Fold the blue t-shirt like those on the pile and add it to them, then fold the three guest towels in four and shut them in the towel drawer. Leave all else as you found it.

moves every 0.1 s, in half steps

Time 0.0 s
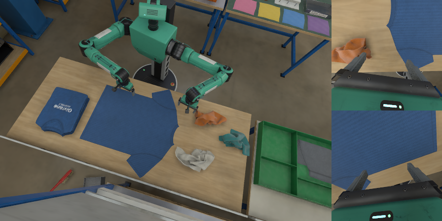C568 R446791399500600500410500544110e377749458 L559783366501600501411500545110e625752427

R499498502500500500497 L498498504500500500497
R492498507 L493498512
R483498514500498500495 L485498528500498500492
R470500522500496500500 L473498549500496500500
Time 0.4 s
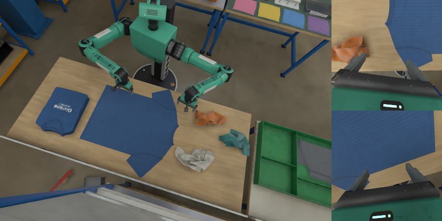C568 R445791400500600500410500544102e376749459 L558783368501600501410500544110e625752427

R458500527500496500493 L462500566500496500485
R449502531500494500500 L455504575500494500500
R445504534500494500492 L451510583500494500492
R442506535500494500500 L451514587500492500500
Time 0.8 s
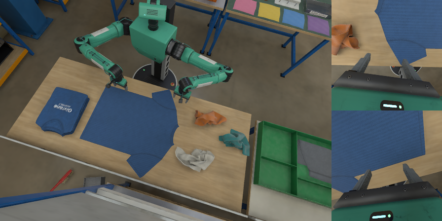C568 R433792407500600500408500540087e366751466 L547785386501600500408501540087e626754428

R442508537500492500491 L452518585500492500491e498490499
R442512537500492500500 L450524584502492501500e494488494
R442516537500492500490e456512547 L449530582502492501490e491492488
R442520537500492500500e457512550 L450538580502492501500
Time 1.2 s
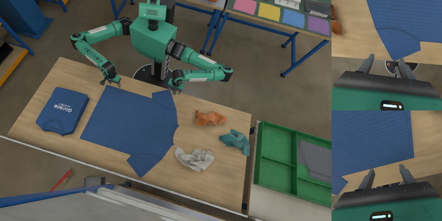C568 R420796414500600500406500534068e356754477 L536791404501600500406501534068e625752427

R442524537500490500489 L452542576499490502489
R441532538500490500500 L454550573499490502500
R441538538500490500492 L458558566502490501492
R447548535500492500500 L468548546502492501500
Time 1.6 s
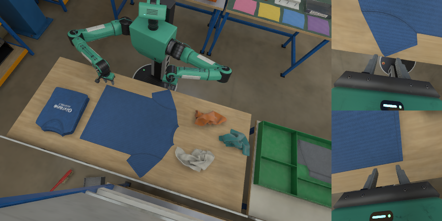C568 R409802421500600499404500527049e347759488 L528801417501600500404501528049e620748422

R457558529 L484522521
R473546520502498501500
R491520509
hold
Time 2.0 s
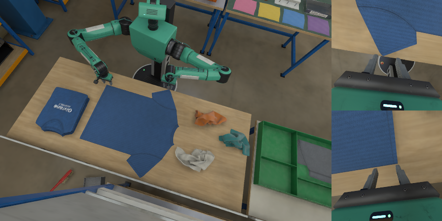C568 R403811425500600500403500525049e343764495 L526804420500600500404500526049e619747421

L499500502
hold
L499498502
R499496502
R498496504 L501496503
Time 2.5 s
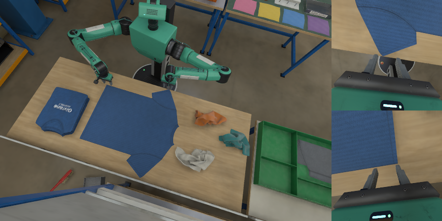C568 R403811425500600500403500525049e343764494 L526804419500600500404500526049e619747421

hold
hold
R501498503 L498498504
L499498502
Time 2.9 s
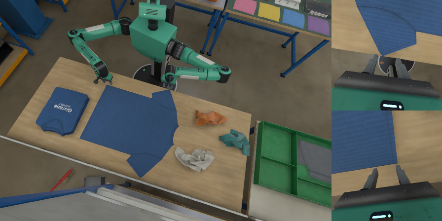C568 R403811425500600500403500525049e343764495 L526803420500600500404500526049e619747421

R501498507 B501498503
R501498510498502499500 L500498500500502500500 B502496506
R501498512498504499500 L499498497 B503494508
R500500513500506500500 L500498496500504500500 B503492510
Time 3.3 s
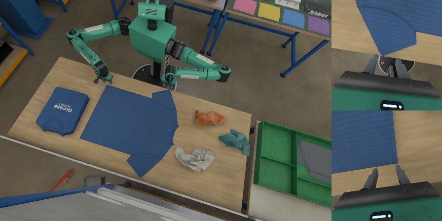C568 R403811425500600500403500525049e341764493 L526803419500600500403500526049e619747422

R502500517500506500500 L500498496500506500500 B504490513
R502498522500506500500 L500498496500506500500 B504489515
R502498522500506500500e493494512 L501498494500506500500 B505488516
R504498522500506500500 L502498492498508499500 B506487518
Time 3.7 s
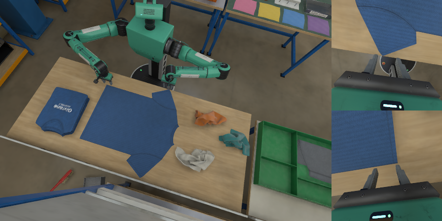C568 R403811425500600500403500526049e337764489 L526803420500600501403500526049e618747429

R504498522500508500500 L502498492498508499500 B506486519
R503500524501508498500 L500498491500508500500 B506485519
R504498527501508498500 L502498492500508500500 B506485519
R503498524500508500500 L502498492500506500500 B506486519
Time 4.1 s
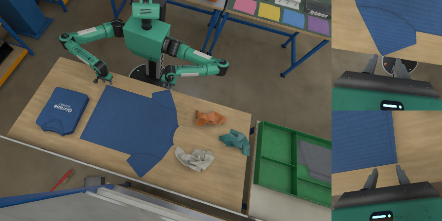C568 R402811426500600500403500526049e331763483 L526803420500600500404500526049e617748436

R504498522500506500500 L502498492500506500500 B506487518
R505498521500506500500 L502498492500508500500 B505487517
R503500520500506500500 L501498494498506499500 B505488516
R503498520500506500500 L500498496498506499500 B504489515
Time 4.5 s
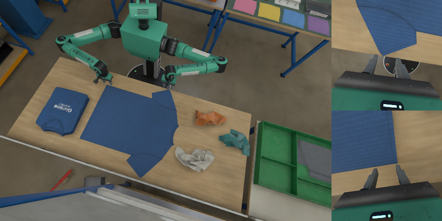C568 R402811425500600500403500525049e326763476 L526803420500600500403500526049e616748443

R502498517500504500500 L500498496 B504491512
R502498513500504500500 L502498496500504500500 B503493510
R501498510 L501498498 B502495508
R502498508500502500500 B501496505
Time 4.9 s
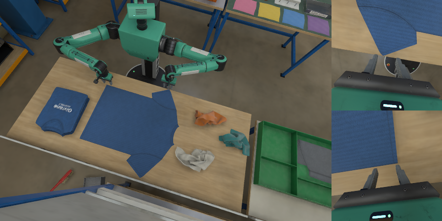C568 R403811425500600500403500525049e324763472 L526803420501600500403500526049e615748447

hold
L499498502
hold
hold
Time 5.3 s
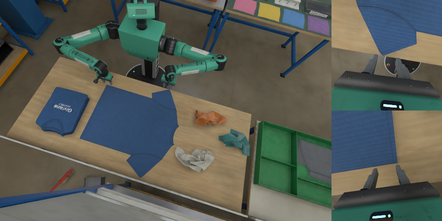C568 R403811425500600500403500525049e323763472 L526803420500600500403500526049e614748447

hold
R499506502500500500497 L498508504500500500497
R498516504 L497522505
R496526503 L494538506
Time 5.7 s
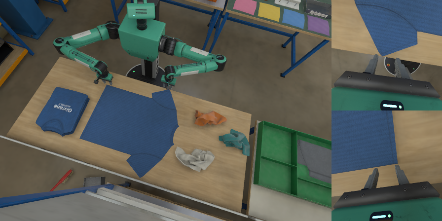C568 R402813426500600500403500525046e323764472 L525807420500600500403500526046e614749447

R496534503 L493550508
R496538503 L493556510
R495540504 L493556510e495522484
R495538504 L493554510
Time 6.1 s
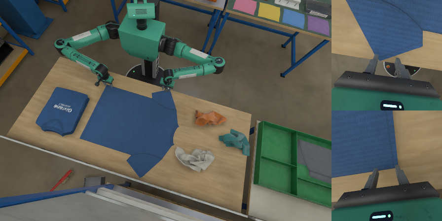C568 R402822426500600500403500525046e323769473 L524819422500600500403500526046e613752444

R496536503 L493552508
R496528503 L494542506
R497520501 L497528505
R499508502 L499512506
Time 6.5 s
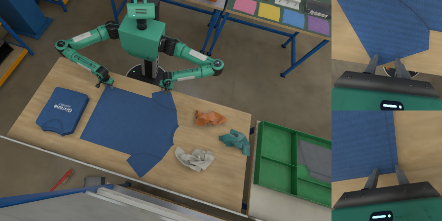C568 R401828426500600500403500525046e322772473 L523828423500600500403500526046e612755441

L500502504
hold
hold
R499500502
R499502502 L499500502
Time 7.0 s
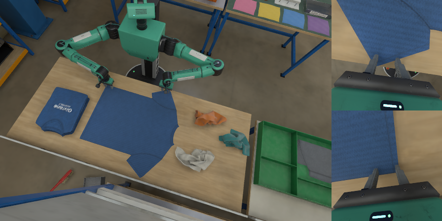C568 R401828426500600500403500525046e322772474 L523828423500600500403500526046e612755441

R499504502 L499502502
R499504502 L499502502
R501504503 L499502502
R501504503 L499504502
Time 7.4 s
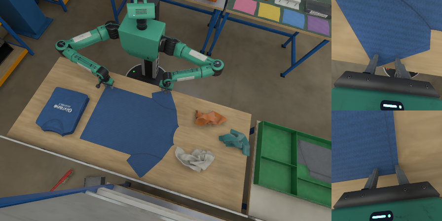C568 R401829426500600500403500525046e322773474 L523829423500600500403500526046e612755441

R501504503 L499504502
R499504502 L501502503
R499504502 L502502501
R499504502 L500504500
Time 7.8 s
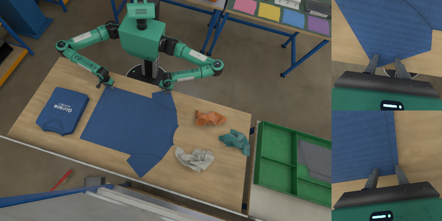C568 R401830426500600500403500525046e322773474 L523830423500600500403500526046e612755441

L499504502
L499504502
L499504502
hold
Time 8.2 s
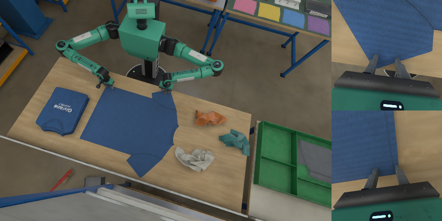C568 R401830426500600500403500525046e322773473 L523831423500600500403500526046e612756440

R499504502
hold
hold
hold
L499502502
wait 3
L499502502
L499504502
hold
R502504501500500500493 L499502502500498500493
R504504500 L496502503
R504504500501500498494 L495502502500500500495
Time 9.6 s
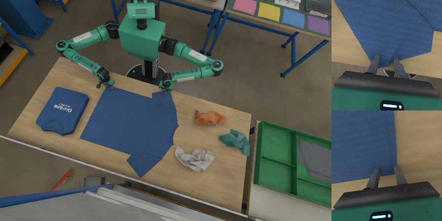C568 R401830426499600500403499525039e323773473 L523831423500600500403500525039e612756440

R504504500 L494504503
R506504501498500499494 L494502503498500499493
R506504501 L494502503
R506504501501500498494 L495504504500500500495
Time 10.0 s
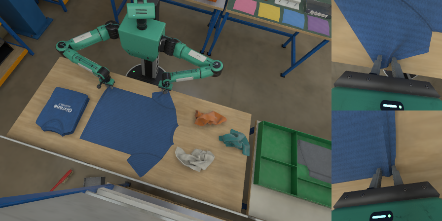C568 R402830425499600499403500526028e323773472 L521831423500600500403500525027e611755439

R506504501 L494502503
R506504501500498500495 L494502503500500500494
R507504499 L494504503
R507504499501500498493 L496504503500500500495
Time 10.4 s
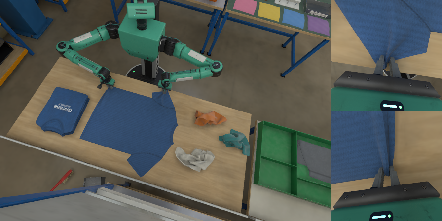C568 R403830425499600500403499525017e324773471 L520831424500600500403500525016e610755437

R506504501 L494502503
R506504501498500499497 L494504503500500500496
R506504501 L494504503
R506504501 L495502504500500500495
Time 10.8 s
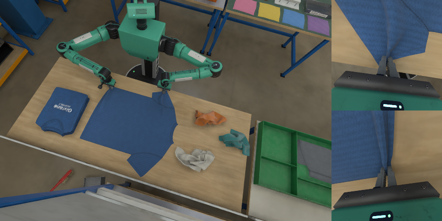C568 R405830425500600499403500525007e325774470 L519831424500600500403500525005e609754436

R506504501 L494504503
R506504501
hold
hold
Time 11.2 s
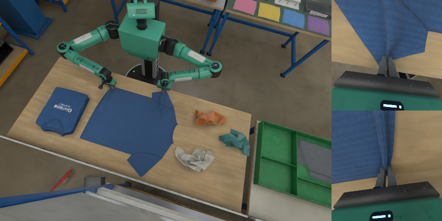C568 R406830425500600499403500525007e325774469 L519831424500600500403500525003e608754435

L499502502
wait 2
R502498501503500499500 L499490502503502499500
R502492501505500498500 L498474499
R500484500506500497495 L497458496504500500500
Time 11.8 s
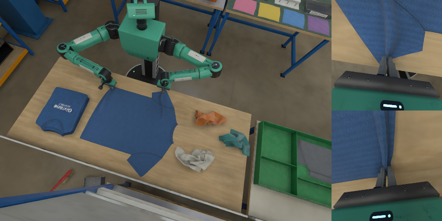C568 R406829424500600502403500525006e326773469 L518828424500600501403500525003e608753436

R499476497506500497500 L497444494505500498500
R498472495508500498500 L495438488505500498500
R497474494508500498500 L493440483505500498500
R497484496 L495464488
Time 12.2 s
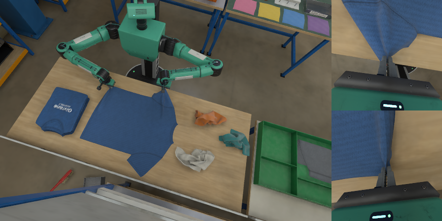C568 R405824423502600507403500525004e326772468 L518816421501600505403500525003e607749436

L499488497
L501498503
hold
hold
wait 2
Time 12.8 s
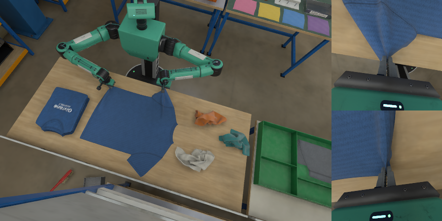C568 R405824423502600508403500525004e326771467 L517815420501600505403500525003e607748436

R499500502 L500500500
hold
L499500502
hold
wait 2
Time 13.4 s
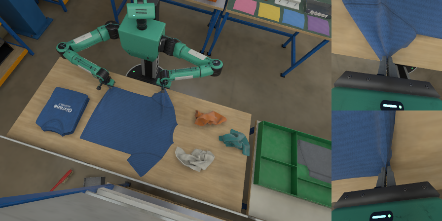C568 R405824423502600508403500525004e326771468 L517815420501600505403500525003e607748436

R498484495503500499500 L497470489503500499500e491480495
R495472488508500498500 L494444474505500498500e484468491
R492470485508500498500 L488438464505500498500
R495476484508500498500 L488446459505502498500
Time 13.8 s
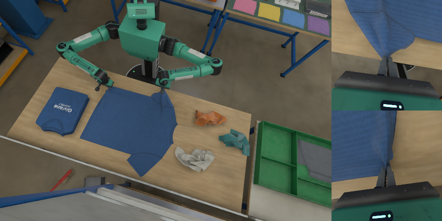C568 R404819420504599513403500526004e327770466 L516805414502600509403500525003e605744434

R496478482508498498500 L487450457505502498500
R495478479508500498500 L486454454505500498500
R493480480507500499500 L485458448505500498500
R494482478507500499500 L484462446505500498500e466474475
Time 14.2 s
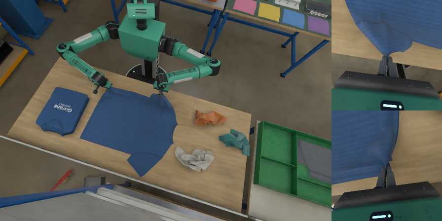C568 R403814415505598519403500525004e329768463 L513796402503599514403500525003e599739429

R494484477505500498500 L484468446e463474476
R492486477506500497500 L485470444503500499500
R492488477508500498500 L483474443505500498500
R493490476507500499500 L482480440505500498500
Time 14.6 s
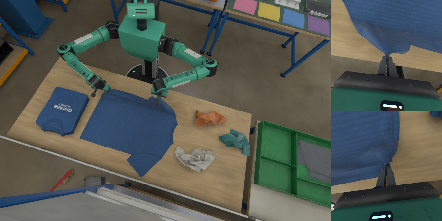C568 R402812410506597525403500525004e332767460 L509790389504598518403500525003e591734424

R494490474507500499500 L483484439504500497500
R493492476507500499500 L483488439503500499500e453488470
R493494476506500497500e516492484 L481492438503502499500e473490483
R491496475506500497500e515484485 L481496438504500497500
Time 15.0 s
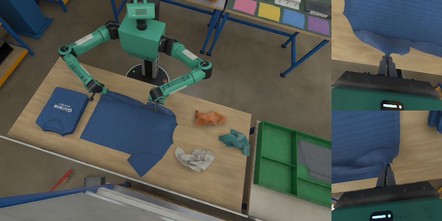C568 R400811404508595530403500525004e335766457 L506788377505598520403499525003e582732418

R492496473505500498500e518474483 L481500438506500497500
R492498473507500499500e523484478 L482504436
R493500476507500499500e523498478 L484510437503500499500
R494502477506500497500e519504481 L482514440503500499500
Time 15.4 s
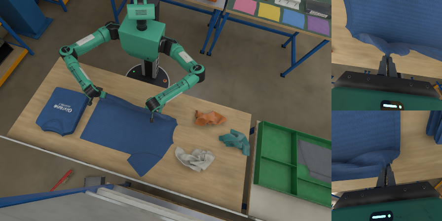C568 R399811397509593536403500525004e339763453 L502790360506597525403500525003e570734410

R492506477506500497500e523492478 L483518443505500498500
R492508477507500499500e525484479 L483522443505500498500
R492510477507500499500e526496478 L485530444504500497500
R494508478508500498500e526504478 L486532447503502499500
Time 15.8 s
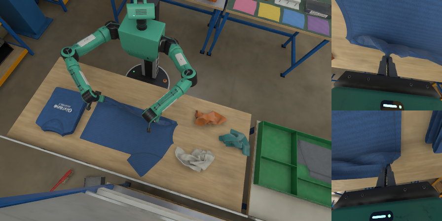C568 R397812392510591541403500525004e344761449 L499795349507595529403500525003e557737404

R494516481508500498500 L487540452504502497500
R496514482507500499500 L486542454504500497500
R495518484507500499500e526506482 L488548459505500498500
R496518486508500498500e529494479 L490552465505500498500
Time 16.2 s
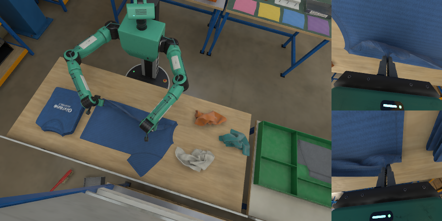C568 R396816388512588547403500525004e348763445 L496805338509594533403500525003e544745398

R497520489508500498500e528500481 L491556470504500497500
R498522492508500498500 L493558476504500497500e437552486
R497522494508500498500 L495558484505500498500e440550488
R499520497505500498500 L496552491
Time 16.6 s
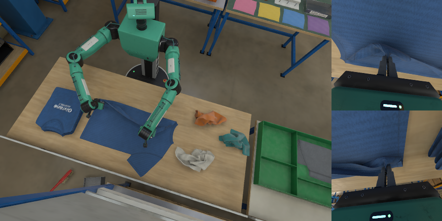C568 R395821385514584553403500525004e353763442 L495818332510592538403500525003e532755395

R499518502505500498500 L497546496503502499500
R499510502504500500500 L501530498
L501514503
R501502503500500500500 L503502504500500500500
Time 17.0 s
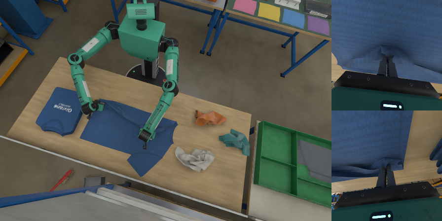C568 R395824385514582555403500525004e355766441 L494825331510591539403500526003e528760394

hold
L500498504
hold
hold
L502498505
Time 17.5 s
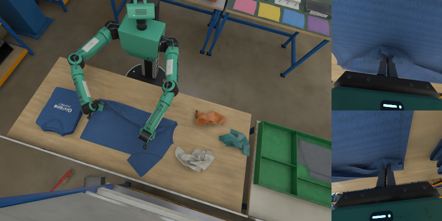C568 R395824385514582555403500525004e355766441 L494825331510591539403500526003e528761394

L501496507
L502496505
hold
hold
hold
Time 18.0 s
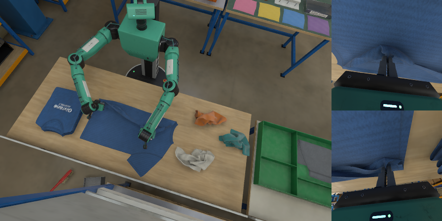C568 R395824385514582555403500525004e355766441 L494825332510591539403500526003e529760394

R501490503 L501484510
R502482505 L505466516
R501474510e501488498 L507448524500500500500
R502470513e503472499 L508440532
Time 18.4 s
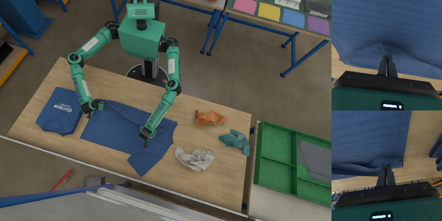C568 R396821386514582555403500525004e354764441 L495819334510591539403500525003e534755395

R503468515e499472502 L509434539e537458511
R504468518e495484504 L512432545e541452513
R503466520 L512428550
R505472521 L514436553
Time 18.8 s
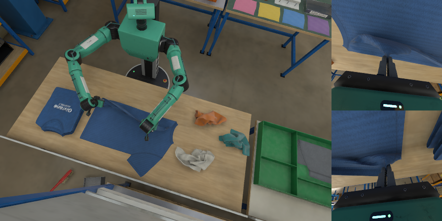C568 R396815389514582555403500525004e352758443 L497805343510592539403500525003e546745398

R506472523 L515438556
R506476526501500498500 L514442558
R506480531 L516450563
R508484532 L518462571e550474525
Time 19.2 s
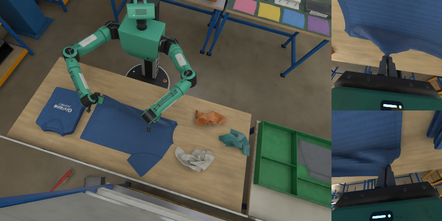C568 R398810394514582555403500525004e348756446 L500793355510592539403500525003e558738404

R509492534 L520478577
R509500534 L521492579
R508506532 L521500575
R507508529e491500509 L517502569e543498521
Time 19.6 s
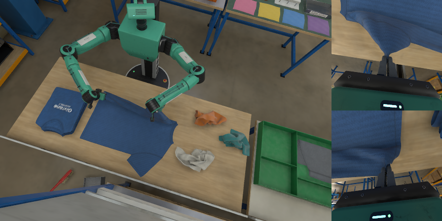C568 R400810401514582555403500525004e344756450 L505790372510592539403500525003e572735410

R506508523 L513504555
R502508517 L509504539
R502506505 L502502508503500499500
R498504495502502501500 L494500481504500497500
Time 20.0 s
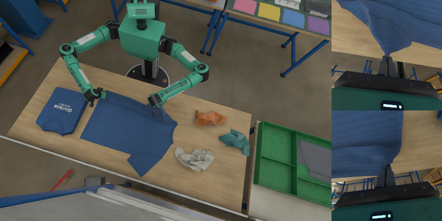C568 R401812405514582555403500525004e342756451 L507791379510591540403500525003e577735413

R494504485 L487506461505500498500
R493506483503500499500 L484510450505500498500
R494508481 L485516444508500498500e438512467
R494510481 L484520441508500498500e432516466
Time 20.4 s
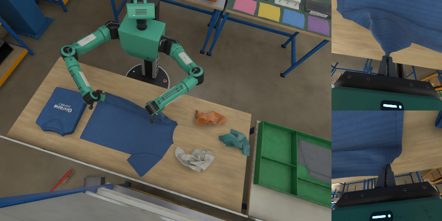C568 R400813401515581557403500525004e345757449 L504793370511589544403500525003e567737407

R494514481503500499500 L485528444508502498500e433524468
R494514481 L485536448506502497500
R495514484503500499500 L485544453506500497500
R496514486503500499500 L487548457508500498500
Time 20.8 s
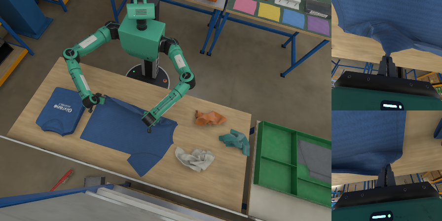C568 R398817396515580559403500525004e348760446 L501802356513585550403500525003e553743401

R495516488503500499500 L490552460508500498500
R496516491503500499500 L491556466508500498500
R498516492503500499500 L492554473508500498500
R498514495503500499500 L494550478508500498500
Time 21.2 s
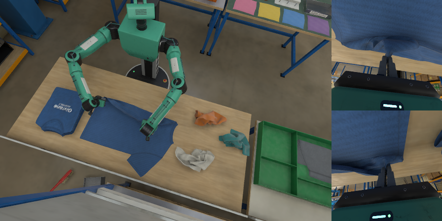C568 R397820393516578561403500525004e351763444 L499814348514581557403500525003e541754396

R499510497503500499500 L495542484505502498500e439540490
R498506499503500499500 L498532492504502497500e449528493
L498514499
hold
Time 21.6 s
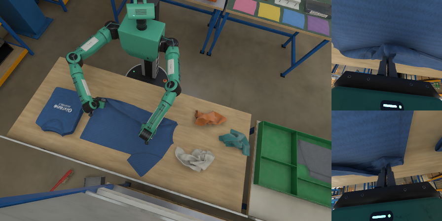C568 R397822392516577562403500525004e352764443 L498821346516579560403500525003e533759395

hold
hold
L499498502
hold
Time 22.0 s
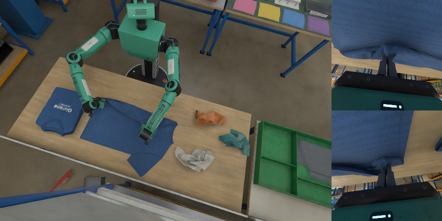C568 R397822392516577562403500525004e352764443 L498821345516579559403500525003e532759395

hold
hold
R503490504497500501500 L502482508497500501500
R503484506495500502500 L505464516495500502500
